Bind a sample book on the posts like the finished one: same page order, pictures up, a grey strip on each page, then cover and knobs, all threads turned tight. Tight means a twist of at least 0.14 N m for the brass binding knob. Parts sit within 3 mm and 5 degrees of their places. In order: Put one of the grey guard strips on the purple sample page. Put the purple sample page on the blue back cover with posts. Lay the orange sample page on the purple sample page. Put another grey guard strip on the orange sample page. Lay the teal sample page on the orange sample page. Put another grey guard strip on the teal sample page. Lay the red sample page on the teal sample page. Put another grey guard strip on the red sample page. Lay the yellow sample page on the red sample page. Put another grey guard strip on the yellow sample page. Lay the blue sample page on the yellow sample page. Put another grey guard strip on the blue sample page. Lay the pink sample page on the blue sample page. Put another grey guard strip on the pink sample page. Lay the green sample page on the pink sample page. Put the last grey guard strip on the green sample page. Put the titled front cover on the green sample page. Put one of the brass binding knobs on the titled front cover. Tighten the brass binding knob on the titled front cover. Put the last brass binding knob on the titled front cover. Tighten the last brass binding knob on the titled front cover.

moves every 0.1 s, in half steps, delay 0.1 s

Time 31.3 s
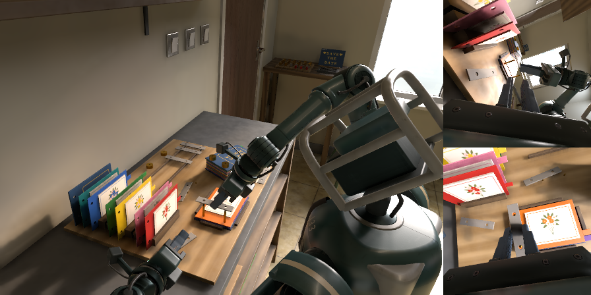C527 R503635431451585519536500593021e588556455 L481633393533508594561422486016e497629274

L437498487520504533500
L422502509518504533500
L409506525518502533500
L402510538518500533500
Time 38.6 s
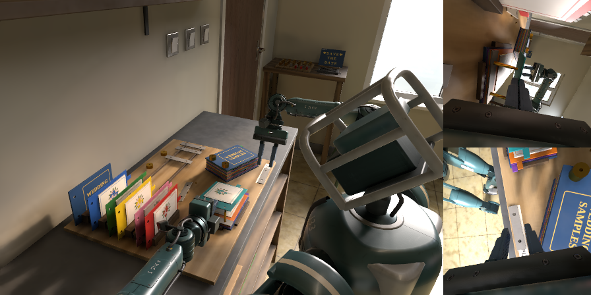C527 R546644495485591460406500534030e626598497 L501637433532518593508402517001e467613310

hold
hold
R501514494 L502506500500498502500
R499528490 L502512500
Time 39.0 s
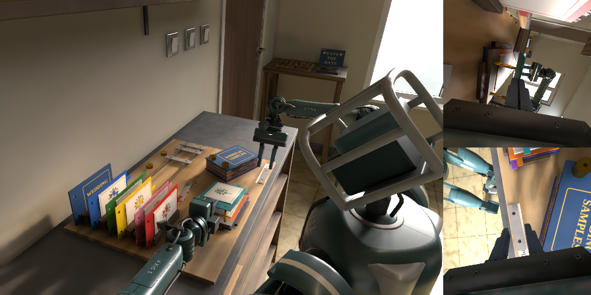C527 R546646494486591460406500534030e626598497 L501637433531519593508402517001e467613310

R499532492 L502516500
R501526496 L500516500
R502516498 L498514500
R500506500 L500510500
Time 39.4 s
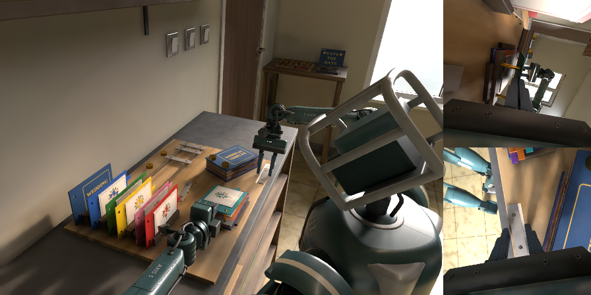C527 R546651493485590460406500534030e626600498 L502640433531519593509402517001e466615311

hold
L500502500
hold
R500504500500500500470
hold
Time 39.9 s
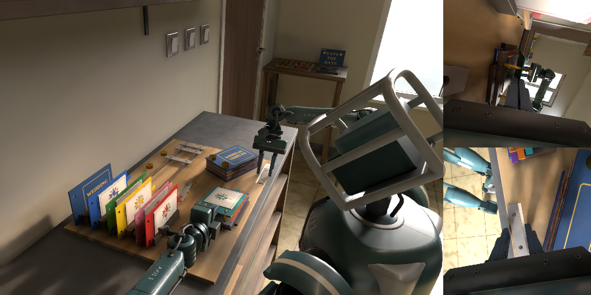C527 R546651493486590460406500534030e626600498 L502641433531519593509402517001e466616311

hold
hold
hold
hold
R498484500500502500500 L500500500500500500533
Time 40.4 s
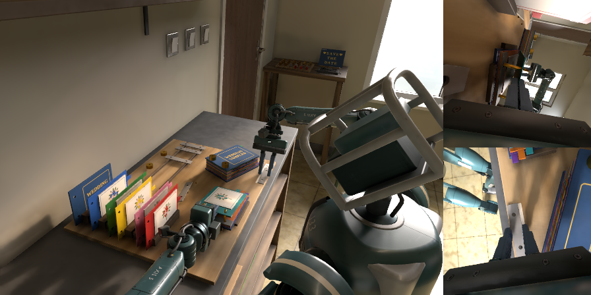C527 R546651493486590460406500534021e626600498 L502641433531519593509402517001e466616311

R496466499500506500500
R491464491500518500500e507480493 L500500500
R486478484500530500500 L498500498
R484488482500536500500 L495498489
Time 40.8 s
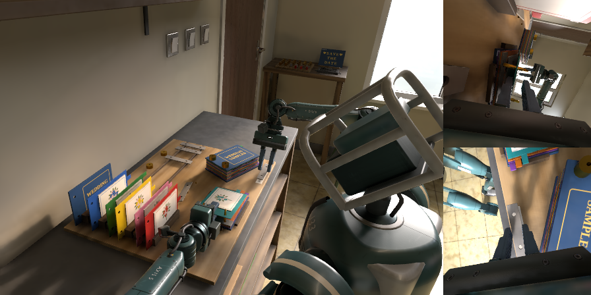C527 R545645492482591462410500543021e628597497 L502641433531519593509402517028e466616310

R484494482500538500500 L491496477
R484496482500538500500 L488494468
R484496482500538500500 L486492460500500500482
R484494484500538500500 L479488447503502507500
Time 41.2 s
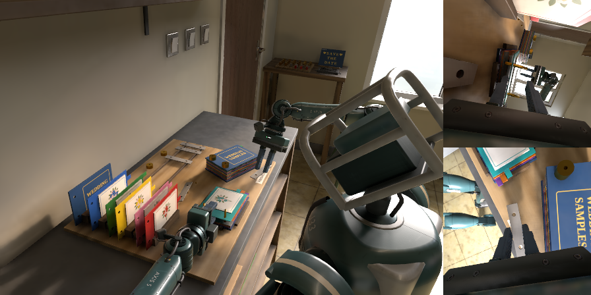C527 R541644488472591468426501567021e631596496 L500641427530519593509402517034e470615302

R484494482500538500500 L471484433510504516500
R484496482500538500500e507482491 L469484433515504524500
R483496479500538500500 L470486439516506531500
R478492471500538500500 L470488443516506533500
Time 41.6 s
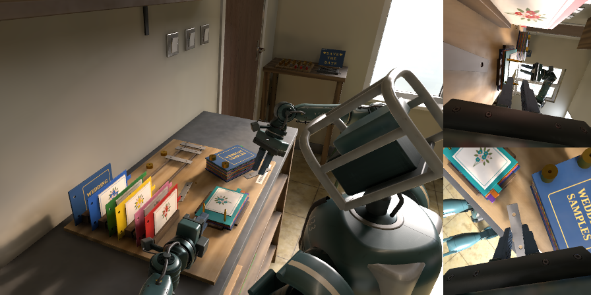C527 R538643484464591478448500585021e632593494 L494637413530516594522403509016e482622286

R470490457500538500500 L467486445518506533500e551538453
R462488444500538500500 L467486445520506533500e550532459
R455486431500538500500 L470488443518506531500e549530465
R449482420500538500500 L469486445518506531500
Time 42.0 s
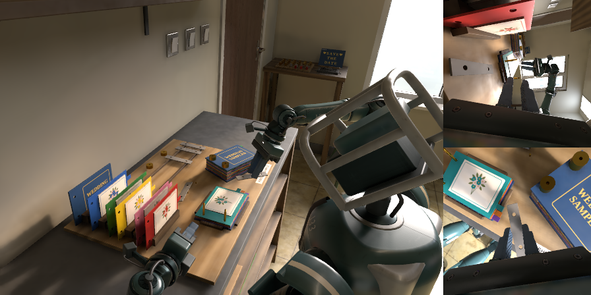C527 R530641474460591489474500597021e624583491 L487635401531511594546411495016e493630277

R445480415500538502500 L469486449518506533500
R444482413500538502500e417424442 L467492459518506533500
R444482413498538500500e413426427 L468496469518506533500
R444480411498538500500 L468500483518504533500
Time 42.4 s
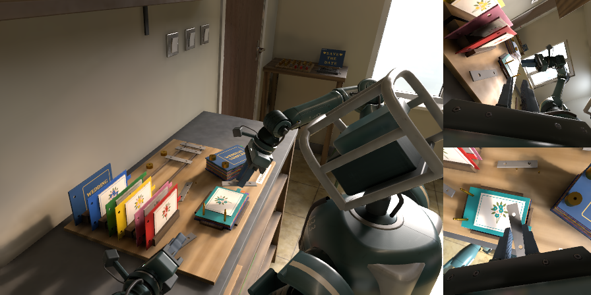C527 R520637457458591500499499600021e611571483 L481632391533508594564424484016e499634274

R444480411500538500500 L468504495518502533500
R445482415500536500500 L469508506518502531500e478484511
R450486424500534502500 L466510513518502531500e470470514
R467504449498524502500 L465512519518502533500e465466517
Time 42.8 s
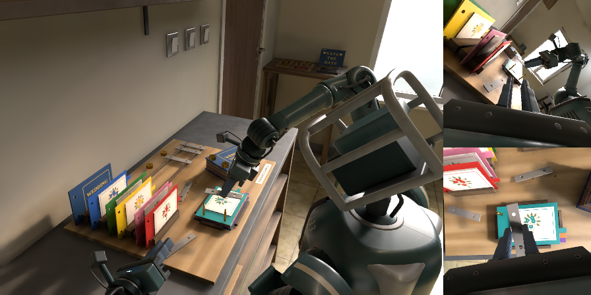C527 R506632436461591513530499595021e589557459 L473634390534503594581448473016e495632276

R486518474498512500500 L467512520518502533500e462466523
R495516493 L469514522518500533500e464466523
L467514520520500533500e464468527
L467512520520500533500
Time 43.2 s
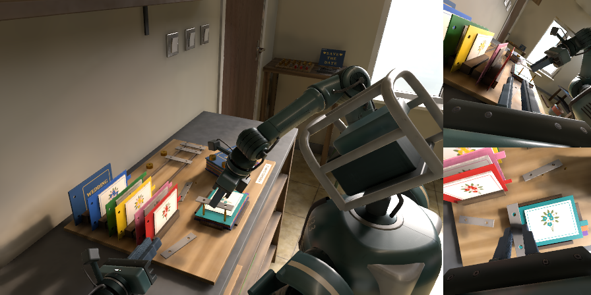C527 R503634431462591516538500593021e585557455 L466636394535500594590473466016e487625281

L469512518518500533500
L476510515512502526500
L482508510510500518500
L493504505505500509500
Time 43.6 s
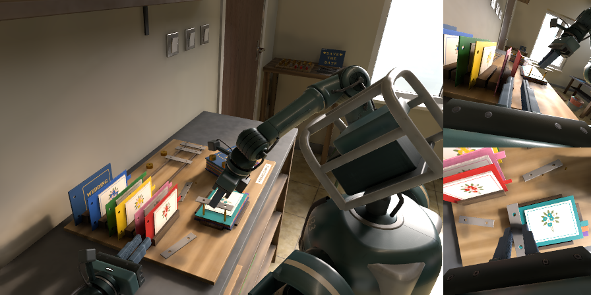C527 R503634431462591516538500593021e585557455 L460639397537497593593497463016e481621287

hold
hold
hold
R500506500 L503500508
R502512500502500502500 L505500519500500502500
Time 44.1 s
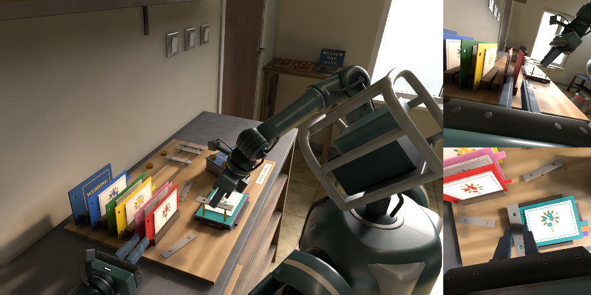C527 R503634431462591516538500593021e585557455 L459639398536496593593500464016e480621288

R502516500 L510500530
R500514500 L512500532500498502500
R500512500 L512500530502498502500
R500510500 L509498521502500502500e491502509
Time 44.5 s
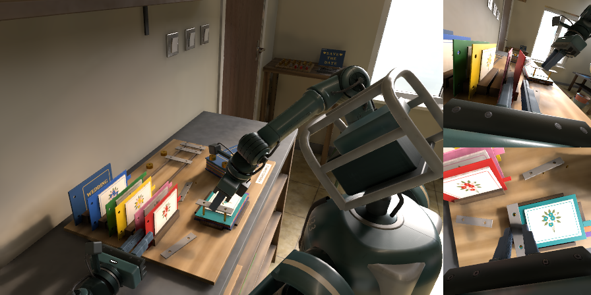C527 R503638431461591516538499593021e584557454 L461639404536497593593501464016e477619291

L504498513500500502500
hold
hold
L500500498500500500484
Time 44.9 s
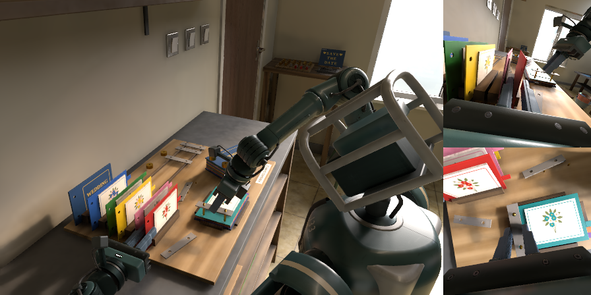C527 R503638431461591516538499593021e584558454 L462639407536497593593502464016e477620292

hold
L500500500
hold
hold
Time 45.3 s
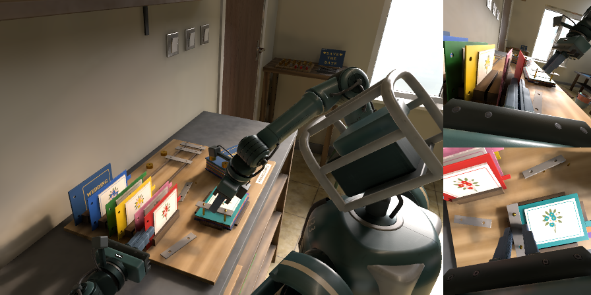C527 R503638431461591516538499593021e584558454 L462639406536497593593502464001e477620292

hold
R500516500
R500530500
R500536500
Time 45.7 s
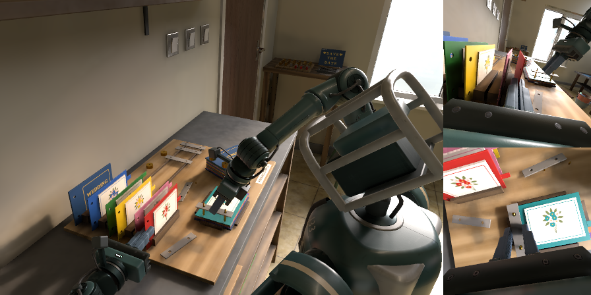C527 R503641431461591516538500593021e584558454 L462639406536497593593502464001e477620292

R500534500
R502522500
R502508498500500500510
R500502498500500500505
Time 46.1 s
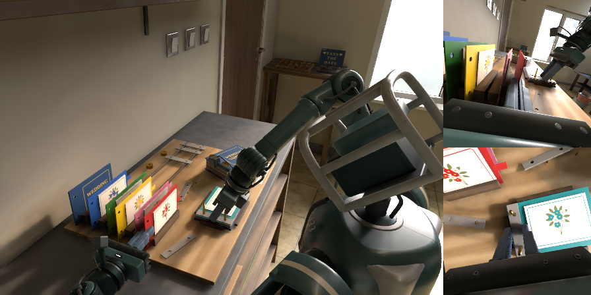C527 R503646431461590516538500593021e581559453 L462639406536497593593502464001e477620292

hold
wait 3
R500498500 L500498500
R500480500 L500480500
R497458504500500500504 L500458500
